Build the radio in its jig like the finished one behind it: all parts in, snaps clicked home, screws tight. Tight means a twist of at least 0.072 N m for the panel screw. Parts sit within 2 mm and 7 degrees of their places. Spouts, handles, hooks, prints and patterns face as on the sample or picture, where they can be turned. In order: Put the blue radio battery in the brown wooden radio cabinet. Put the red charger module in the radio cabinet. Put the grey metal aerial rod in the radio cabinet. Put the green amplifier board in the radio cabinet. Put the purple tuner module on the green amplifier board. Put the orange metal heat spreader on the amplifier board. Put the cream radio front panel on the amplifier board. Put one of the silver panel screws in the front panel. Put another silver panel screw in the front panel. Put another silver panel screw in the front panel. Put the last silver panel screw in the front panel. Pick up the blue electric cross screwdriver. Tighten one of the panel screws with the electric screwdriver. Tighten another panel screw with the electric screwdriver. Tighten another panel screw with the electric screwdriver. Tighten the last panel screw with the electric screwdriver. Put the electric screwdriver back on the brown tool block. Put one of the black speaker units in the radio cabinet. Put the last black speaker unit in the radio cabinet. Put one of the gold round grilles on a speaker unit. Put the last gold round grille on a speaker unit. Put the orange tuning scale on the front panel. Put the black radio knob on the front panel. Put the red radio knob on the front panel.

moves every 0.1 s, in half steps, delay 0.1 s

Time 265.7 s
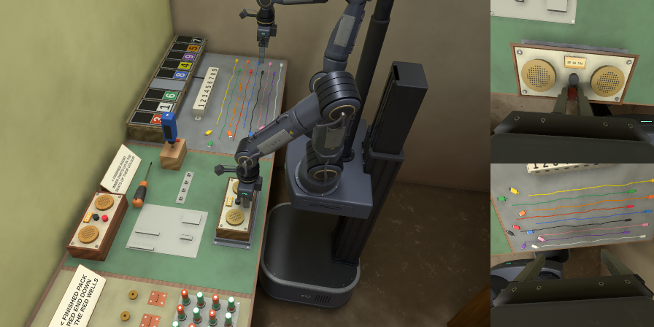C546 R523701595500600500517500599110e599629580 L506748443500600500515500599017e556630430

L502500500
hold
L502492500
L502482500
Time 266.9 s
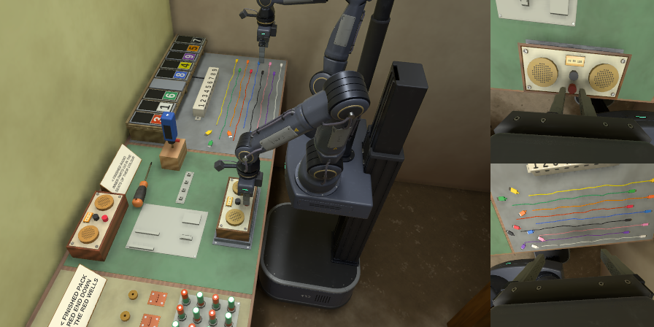C546 R523701595500600500517500599110e599629580 L506743443500600500515500599025e561630430

L483462464500500500540
L477448450500500500540
L472440439500500500540
L470438437500500500540
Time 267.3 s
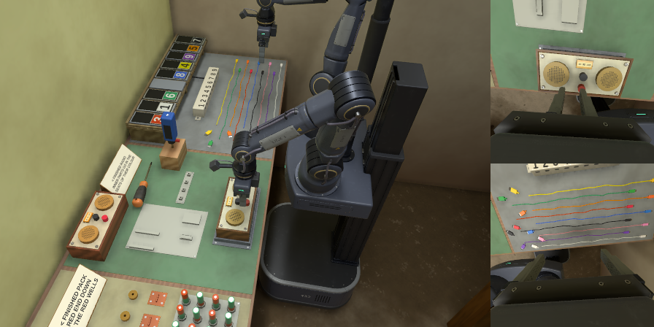C546 R523701595500600500517500599110e599629580 L502734434500600500515500599042e566630430

L473448445500500500540
L480462458500500500540
L488478475500500500532
L492486483
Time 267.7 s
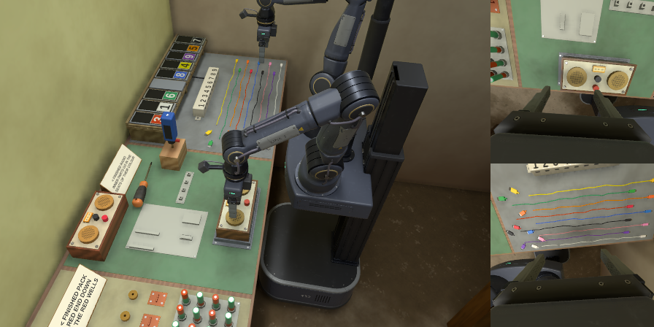C546 R523701595500600500517500599110e599629580 L497724423500600501515499599100e566630430

L495494489
hold
L500500498
hold
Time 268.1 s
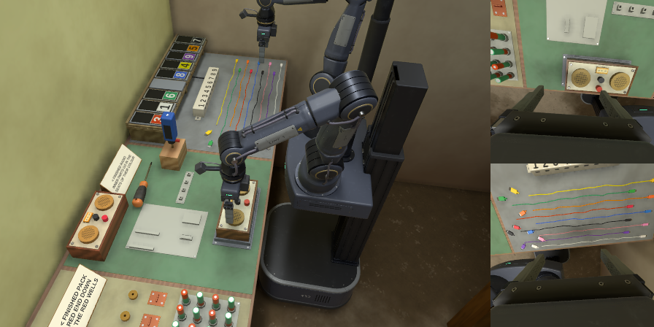C546 R523701595500600500517500599110e599629580 L496723422500600501515499599110e565630430

hold
hold
hold
hold
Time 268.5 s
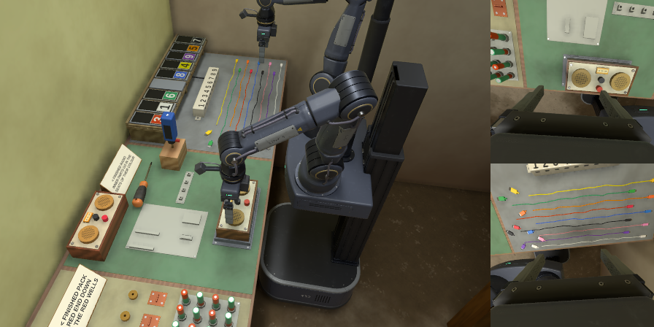C546 R523701595500600500517500599110e599629580 L495723421500600500515500599110e565630430

hold
hold
hold
hold
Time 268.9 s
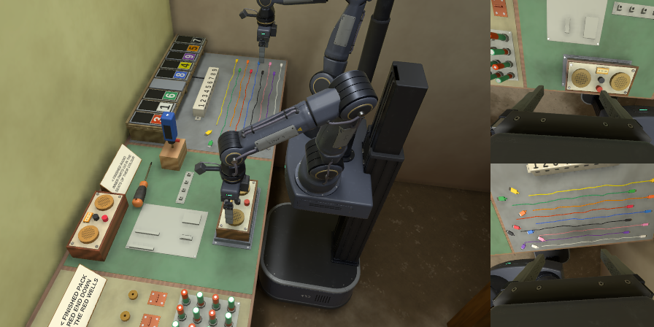C546 R523701595500600500517500599110e599629580 L495723421500600500515500599110e565630430

done
